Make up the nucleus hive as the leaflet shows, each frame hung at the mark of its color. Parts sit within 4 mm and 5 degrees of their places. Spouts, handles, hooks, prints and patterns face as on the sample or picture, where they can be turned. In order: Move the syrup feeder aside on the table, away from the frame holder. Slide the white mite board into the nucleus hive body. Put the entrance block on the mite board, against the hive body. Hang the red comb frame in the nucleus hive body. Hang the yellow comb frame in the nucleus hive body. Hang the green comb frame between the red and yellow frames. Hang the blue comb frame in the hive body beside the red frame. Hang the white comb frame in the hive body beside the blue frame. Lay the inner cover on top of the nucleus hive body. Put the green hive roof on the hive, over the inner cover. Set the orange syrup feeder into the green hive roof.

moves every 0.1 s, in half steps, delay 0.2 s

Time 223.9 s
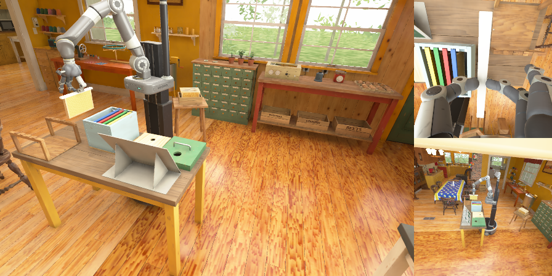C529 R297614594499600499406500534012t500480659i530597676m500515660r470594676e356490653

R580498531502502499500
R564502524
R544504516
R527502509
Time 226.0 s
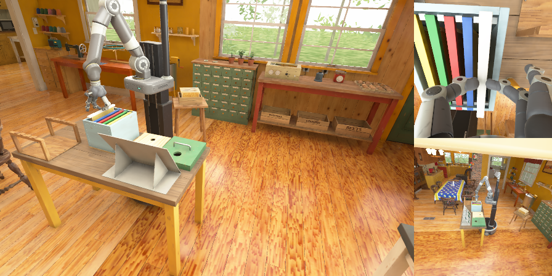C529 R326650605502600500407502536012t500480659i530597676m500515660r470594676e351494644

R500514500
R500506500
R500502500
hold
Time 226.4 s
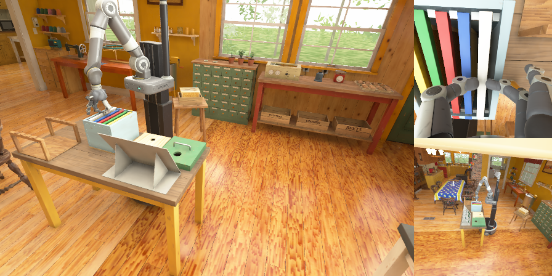C529 R326655605502600500407501536012t500480659i530597676m500515660r470594676e348497640

hold
Rt500505497m500493497
Rt500499500m500499500
Rt500498500m500502500
Rt500497500m500503500
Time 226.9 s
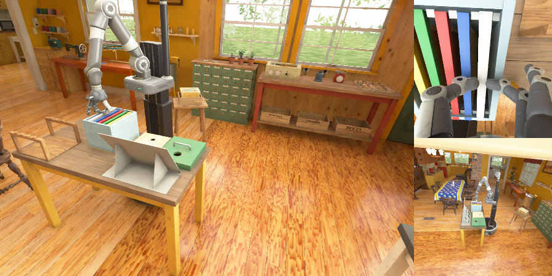C529 R326656605501600500407501536012t500480659i530597676m500515660r470594676e348497640

Rt500494500i500505497m500507500r500506498
Rt500496500i500516491r500518491
Ri500517490m500506500r500520489
Ri500516489m500505501r500518488
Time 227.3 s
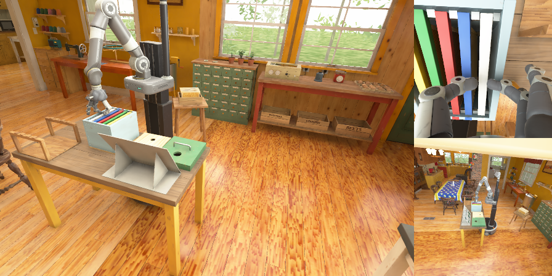C529 R326656605501600500407501536019t500476658i530599675m500519660r470598675e348497640

Ri500511491r500514490
Ri500510491r500510492
R500494500i500508494m500503501r500506495
R500478500r500503497e506488521
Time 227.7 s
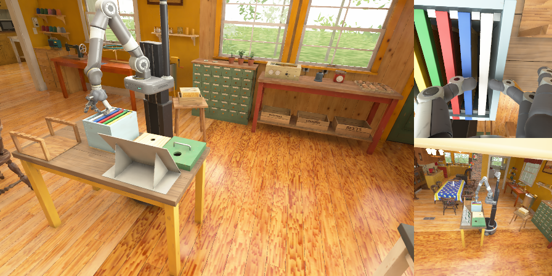C529 R326656605501600500407501536024t500475658i530618662m500522659r470620661e348497640

R501460502m500500501
R499446503m500498500
R500448500
R499460498
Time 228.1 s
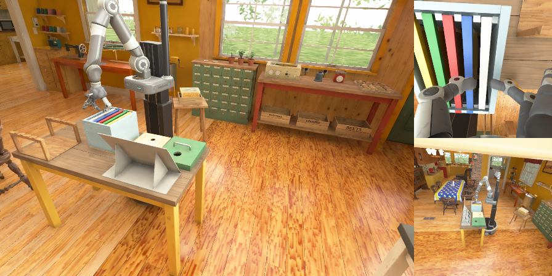C529 R326649605501600500407501536026t500475658i530625657m500524661r470624657e350494644

R499474498
R500486500
R500494500
hold
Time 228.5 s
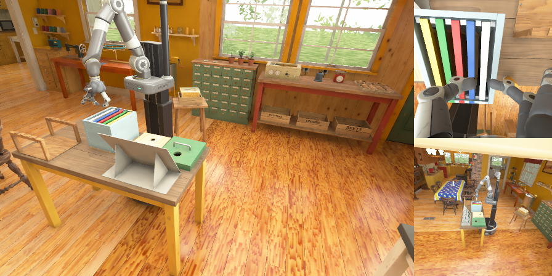C529 R326641605501600500407501536025t500475658i530624657m500523660r470624657e357491651

hold
hold
B497500500
B487500500
B474500500
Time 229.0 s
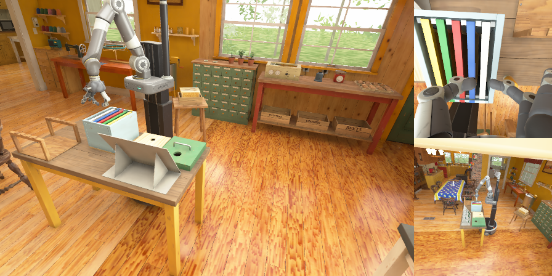C529 R326641605501600500407501536025t500475658i530624657m500523660r470624657e357490651

B461500500
B451500500
R501498502 B444500500
B440500500
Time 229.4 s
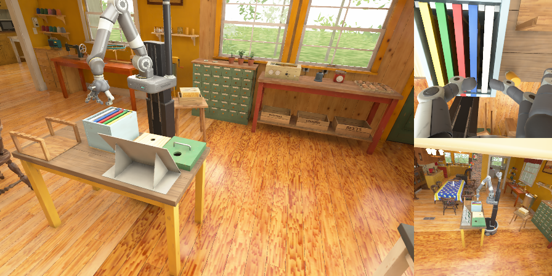C529 R331641613502600500407501536025t500475658i530624657m500523660r470624657e363490660

B440500500
B443500500
B449500500
B457500500
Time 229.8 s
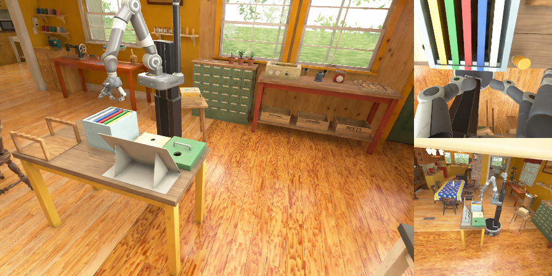C529 R345641636501600500407501536025t500475658i530624657m500523660r470624657e377490682

B468500500
B482500500
hold
hold
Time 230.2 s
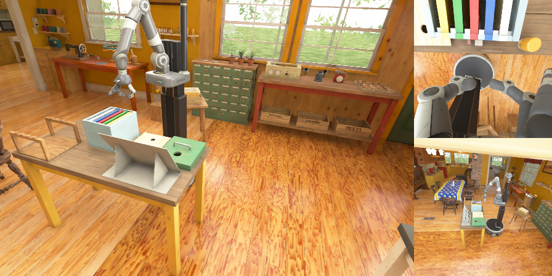C529 R356641652501600500407501536025t500475658i530624657m500523660r470624657e387490698

hold
hold
hold
hold
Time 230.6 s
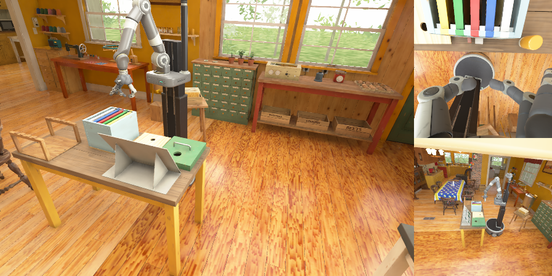C529 R356641653501600500407501536025t500475658i530624657m500523660r470624657e388490699

hold
Rt500495505i500497502m500505505r500497503
Rt500480516i500487510m500523516r500488510
Rt500455520i500478515m500548519r500476516
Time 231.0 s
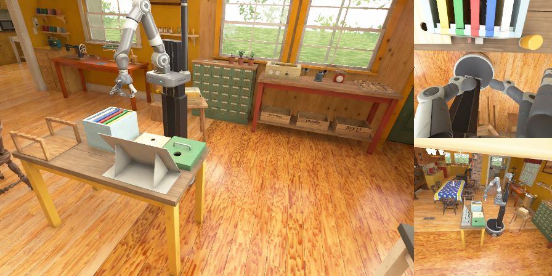C529 R356641653501600500407501536025t500475658i530624657m500523660r470624657e388490699

Rt500442513i500472517m500557512r500473517
Ri500477512m500539503r500477512
hold
Rt500487497m500510498
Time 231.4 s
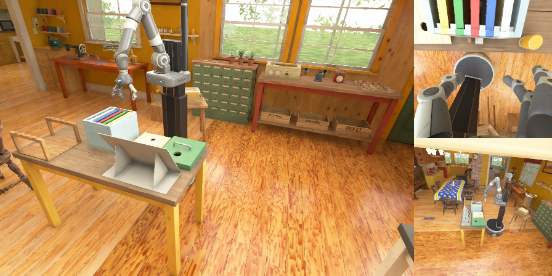C529 R356641653501600500407501536106t500437679i530604672m500567681r470604672e388490699

Rt500493498
Rt500498499i500496501m500500499r500496501
R504500489497504499500t500509499i500488500m500489499r500488500
R511502477496508500500t500511499i500488500r500488500
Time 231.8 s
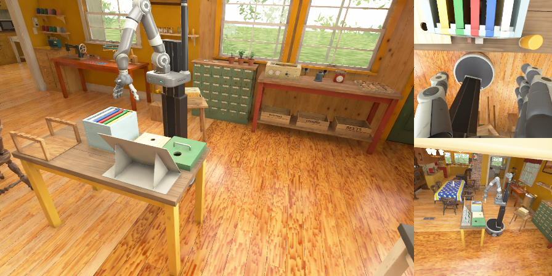C529 R356641653501600500407501536152t500409677i530591678m500589678r470591678e388490699

R524504459492516497500t500509499i500489500m500489500r500489500
R536506446487524496500t500508499i500489500m500488500r500489500
R548512440481534494500t500507500i500489500m500488500r500489500
R558516437478544491500t500507500i500489500m500488500r500489500
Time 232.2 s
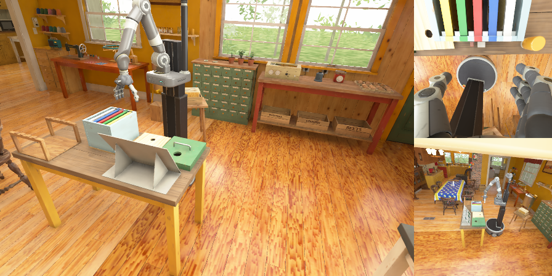C529 R359641648502600496409504542135t500419676i530577678m500577678r470578678e387491698

R563522437480550487500t500507500i500489500m500488500r500489500
R568530439482550487500t500508499i500489500m500488500r500489500
R570538443487552487500t500508499i500489500m500488500r500489500
R570542447493552486500t500509500i500489500m500488500r500489500
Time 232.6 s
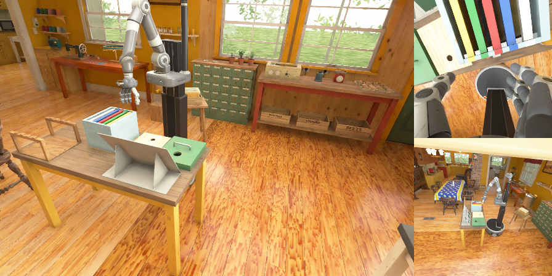C529 R371645634505598482428516567112t500427676i530564678m500562678r470565678e387492693

R565544452500546487500t500510500i500488500m500489500r500488500
R557546458504542489500t500511500i500490500m500495500r500490500
R555546466507538492500t500511500i500495500m500496500r500495500
R550544470508534494500t500511500i500497500r500497500
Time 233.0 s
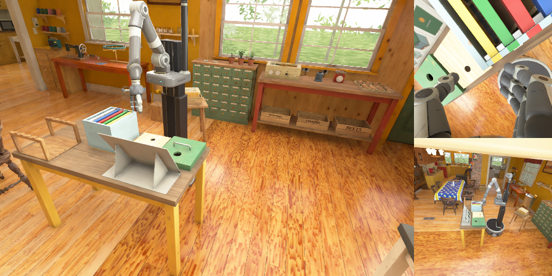C529 R386654621506597475460525588089t500436676i530551678m500548678r470551678e387497680

R547544474509530496500t500510500
R545546478512530496500t500501500i500497500m500498500r500497500
R546550479514530497500t500504499i500496499m500496499r500495499e576542437
R546554479517530498500t500501500i500499500m500499500r500499500e582548441
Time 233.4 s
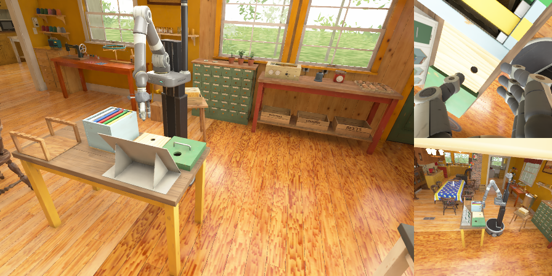C529 R397664614505598480486521597073t500448676i530545678m500545678r470545678e397504664

R546558484518530500500t500507500i500498500m500498500r500498500e590556444
R545562487519530502500t500503500i500502500m500502500r500502500e595564448
R539556489516528501500
R529546495514522502500m500502500
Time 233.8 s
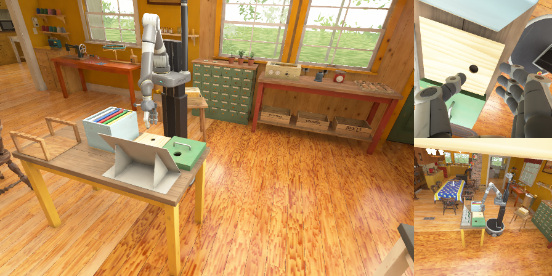C529 R407676610503600491510508599068t500451676i530543678m500543678r470543678e415515650

R515532499510516502500
R509522500505510502500e534528487
R504514500503506501500
R502508499503504501500
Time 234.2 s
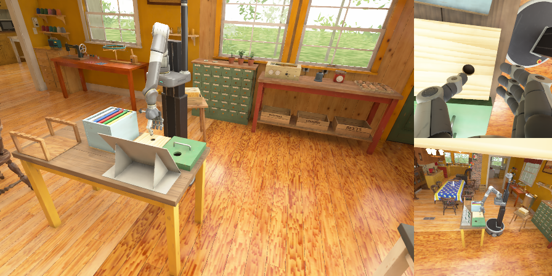C529 R413687609502600502528497596067t500453676i530544678m500544678r470544678e429527643

hold
R500500500
hold
hold
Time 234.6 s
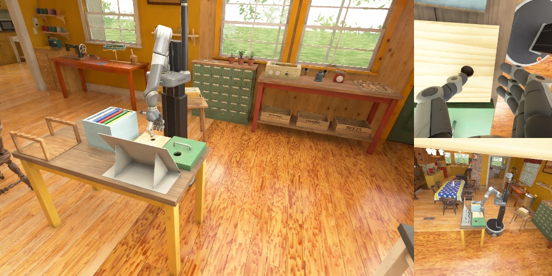C529 R414689609501600505531495595067t500453676i530544678m500544678r470544678e433530642

hold
R502514504
R503528505
R502538504499500498500
R502540504
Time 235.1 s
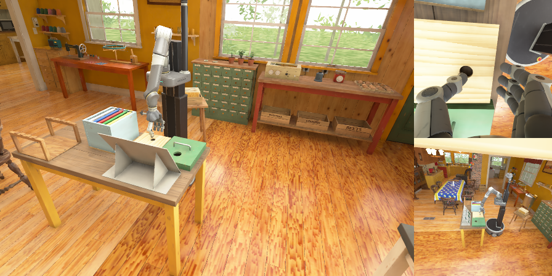C529 R414691609501600504531495595067t500453676i530544678m500544678r470544678e433531641

R499532503
R502520504t500504500i500496500m500496500r500496500
R501512502t500512500i500488500m500488500r500488500
R500508500i500488500r500488500
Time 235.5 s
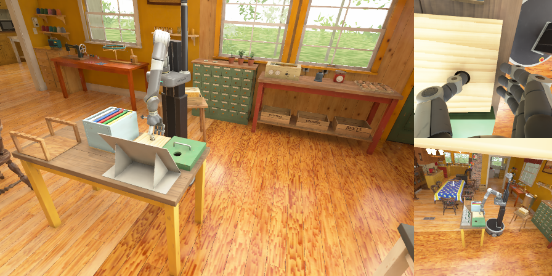C529 R415699610502600504531495595067t500453676i530544678m500544678r470544678e430537637

Rt500503500i500499500m500499500r500499500
R500500500t500509498i500497499m500497499r500497499
Rt500519495i500492498m500492498r500492498
Rt500526492i500487497m500487497r500487497
hold
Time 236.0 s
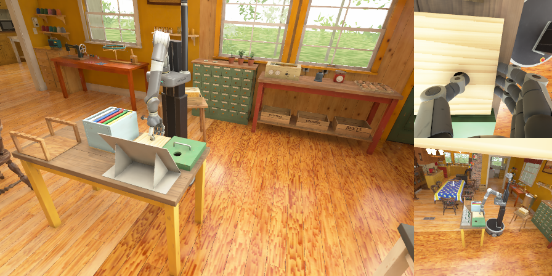C529 R415700610502600504531496595052t500461676i530537678m500537678r470537678e430538636

Rt500525492i500485497m500485497r500484497
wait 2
R500484500500496500500r500485497
R500464500500490500500
R501440497498482501500
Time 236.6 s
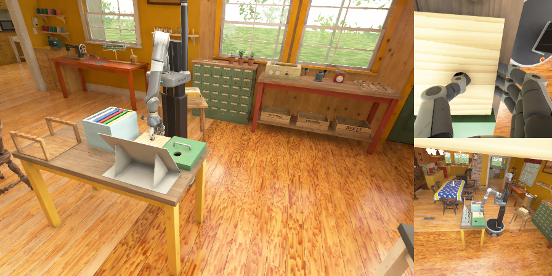C529 R415700610502600504531495595050t500463675i530536678m500536678r470536678e430538636

R500422496498472501500
R500418491500458500500
R501424488500448500500t500526492i500483496r500489497
R496438487498444501500t500517495i500487498m500489498r500491498
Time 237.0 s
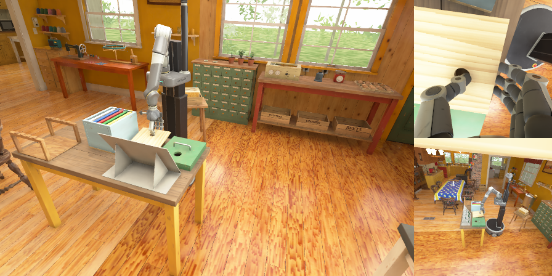C529 R415686609501600505514495599047t500464675i530537678m500535677r470532677e432529642

R491452487500444500500t500484506i500507503m500507503r500508503
R490466489500454500500
R495484494500478500500
Rm500504501
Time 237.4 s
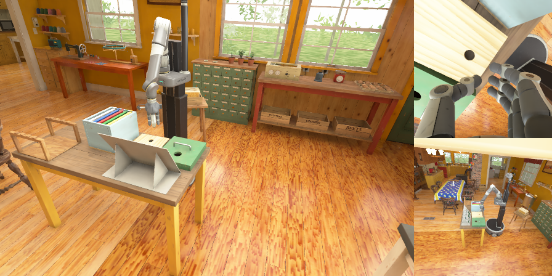C529 R413673606499600504473496596021t500480672i530525677m500524676r470525677e430519649

hold
R500500500500500500500
hold
hold
hold
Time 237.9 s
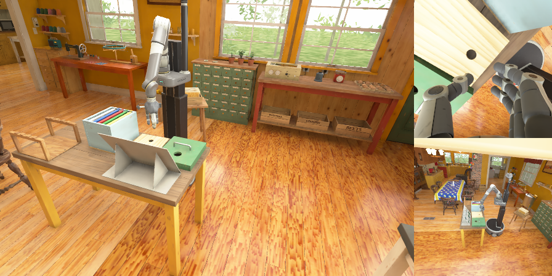C529 R413672606499600504468496594040t500467675i530531678m500531678r470531678e430518650

R500506500500504500500t500494501i500506500m500507500r500506500
R497514499500510500500t500487501i500514500m500514500r500514500
R497520499500518500500
R497522499500524500500t500491500
R497524499500528500500i500503500r500503500
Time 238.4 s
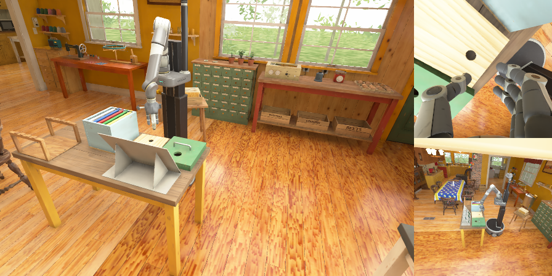C529 R413674606499600504473496596056t500460676i530539678m500539678r470539678e430519649

R497526499500530500500m500501500
R497526499500532500500
R497524499500532500500
R497524499500532500500
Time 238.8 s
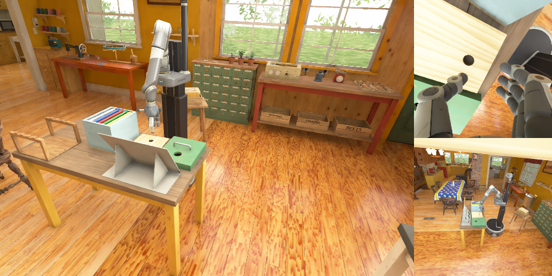C529 R412680605500600505495495600067t500454676i530544678m500544678r470544678e431523646

R497524499500530500500
R497522499500524500500
R497518499498518501500
R498514501498512501500
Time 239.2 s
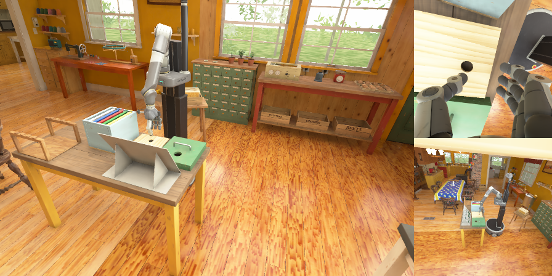C529 R412685605501600505518495598067t500454676i530544678m500544678r470544678e432528643

R501512502500506500500
R500508500500504500500
R500504500
hold
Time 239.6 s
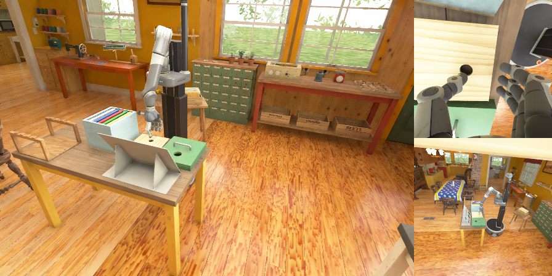C529 R412689605501600504526496596067t500454676i530544678m500544678r470544678e433531641

hold
hold
R500514500
R501530502502502499500
R499540503
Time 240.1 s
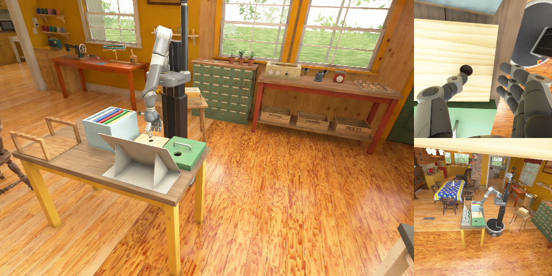C529 R412689605501600504527496596067t500454676i530544678m500544678r470544678e433531641

R498540501
R499532503
R501520502t500504500i500496500m500496500r500496500
R500512500t500512500i500488500m500488500r500488500
